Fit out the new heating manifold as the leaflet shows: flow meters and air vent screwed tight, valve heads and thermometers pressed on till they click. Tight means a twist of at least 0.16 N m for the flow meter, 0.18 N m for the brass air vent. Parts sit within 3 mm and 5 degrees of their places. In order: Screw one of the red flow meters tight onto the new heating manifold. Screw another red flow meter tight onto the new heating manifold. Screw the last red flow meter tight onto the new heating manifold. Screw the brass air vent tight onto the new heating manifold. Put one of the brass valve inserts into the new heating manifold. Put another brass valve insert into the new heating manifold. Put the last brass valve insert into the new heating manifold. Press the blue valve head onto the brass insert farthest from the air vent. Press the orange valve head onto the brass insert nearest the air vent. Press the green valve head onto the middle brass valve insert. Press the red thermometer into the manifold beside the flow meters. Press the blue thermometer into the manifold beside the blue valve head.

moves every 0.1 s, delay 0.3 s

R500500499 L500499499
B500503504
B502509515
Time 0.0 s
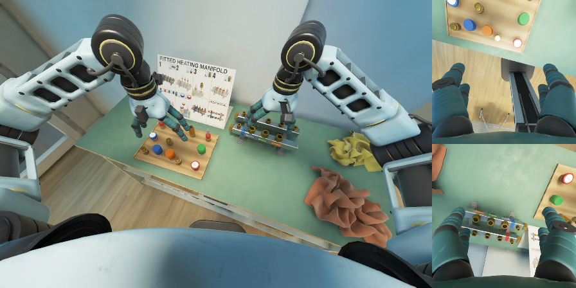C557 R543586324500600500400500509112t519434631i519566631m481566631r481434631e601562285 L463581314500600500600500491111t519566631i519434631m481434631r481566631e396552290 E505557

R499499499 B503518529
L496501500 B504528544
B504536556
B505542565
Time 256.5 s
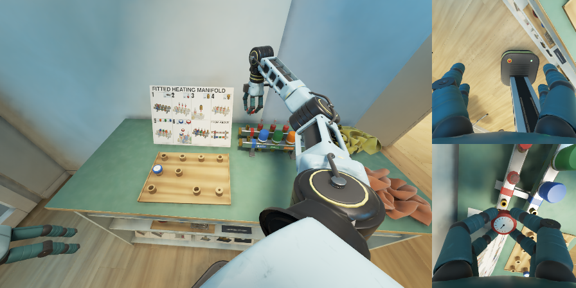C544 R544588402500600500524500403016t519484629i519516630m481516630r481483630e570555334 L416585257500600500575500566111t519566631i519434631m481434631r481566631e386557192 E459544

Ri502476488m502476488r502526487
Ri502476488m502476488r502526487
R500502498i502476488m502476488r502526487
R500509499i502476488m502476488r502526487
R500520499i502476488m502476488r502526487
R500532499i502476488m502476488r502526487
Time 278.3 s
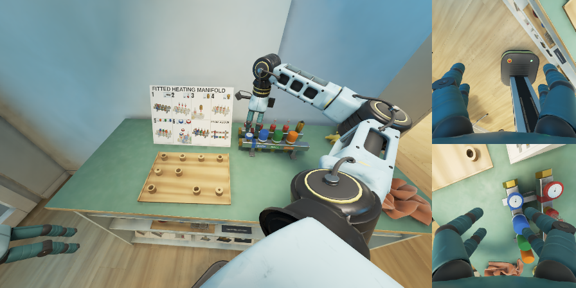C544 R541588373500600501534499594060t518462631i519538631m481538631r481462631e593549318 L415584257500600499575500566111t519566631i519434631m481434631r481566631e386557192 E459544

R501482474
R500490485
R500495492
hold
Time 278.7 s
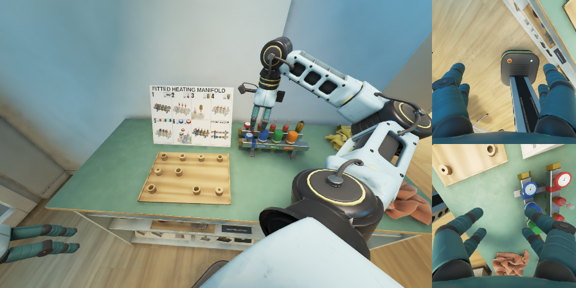C544 R542575359500600501534499594061t518462631i519538631m481538631r481462631e597547313 L415584257500600499575500566111t519566631i519434631m481434631r481566631e386557192 E459544

hold
hold
hold
hold
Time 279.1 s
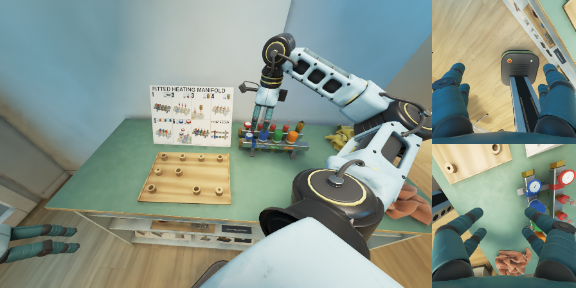C544 R542574356500600500534500594061t518462631i519538631m481538631r481462631e598546312 L415584257500600499575500566111t519566631i519434631m481434631r481566631e386557192 E459544

hold
hold
hold
hold
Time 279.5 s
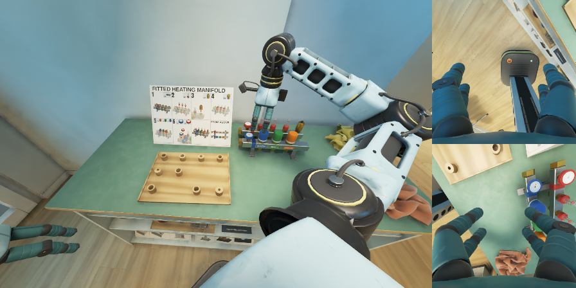C544 R542574356500600500534500594061t518462631i519538631m481538631r481462631e598546312 L415584257500600499575500566111t519566631i519434631m481434631r481566631e386557192 E459544

hold
hold
hold
hold
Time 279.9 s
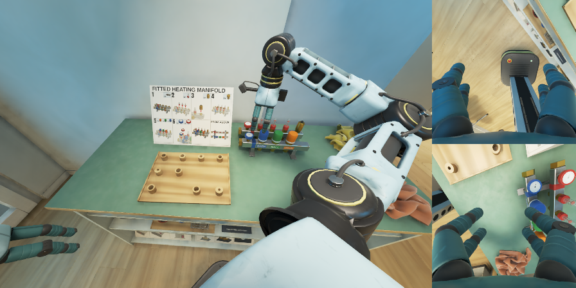C544 R542574356500600500534500594061t518462631i519538631m481538631r481462631e598546312 L415584257500600499575500566111t519566631i519434631m481434631r481566631e386557192 E459544

done
